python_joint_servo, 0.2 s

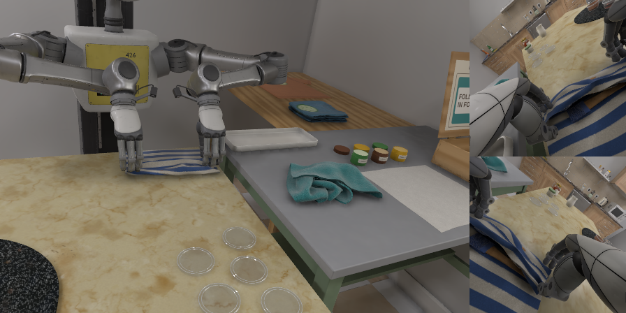R joints 90 51 -85 131 56 -89 110, 578 -68 790, 0 0 -100, 99 -13 0, 38, tips 14 23 134, 25 78 135, 7 78 136, -11 78 131. L joints 79 62 -76 130 53 -76 83, 606 133 790, 0 0 -100, -99 14 0, 37, tips 14 -24 134, 25 -76 136, 7 -78 135, -11 -78 131. Torso joints 466. Base. Camera 1417 -284 1245, -76 48 -44, 48 87 13
right.servo_j([1.574, 0.885, -1.477, 2.293, 0.976, -1.551, 1.926])
right.gripper.move(0.038)
right.move_thumb(0.014, 0.023, 0.134)
right.move_index(0.025, 0.078, 0.135)
right.move_middle(0.007, 0.078, 0.136)
right.move_ring(-0.011, 0.078, 0.131)
left.servo_j([1.379, 1.084, -1.321, 2.273, 0.919, -1.327, 1.456])
left.gripper.move(0.037)
left.move_thumb(0.014, -0.024, 0.134)
left.move_index(0.025, -0.076, 0.136)
left.move_middle(0.007, -0.078, 0.135)
left.move_ring(-0.011, -0.078, 0.131)
torso.move(0.466)
base.move(0.000, 0.000, 0.000)

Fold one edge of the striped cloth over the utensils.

right.servo_j([1.579, 0.884, -1.474, 2.298, 0.983, -1.556, 1.930])
right.move_thumb(0.014, 0.024, 0.134)
right.move_middle(0.007, 0.078, 0.135)
left.servo_j([1.383, 1.088, -1.317, 2.281, 0.926, -1.333, 1.458])
left.move_thumb(0.014, -0.023, 0.134)
left.move_index(0.025, -0.077, 0.136)
left.move_ring(-0.012, -0.079, 0.132)
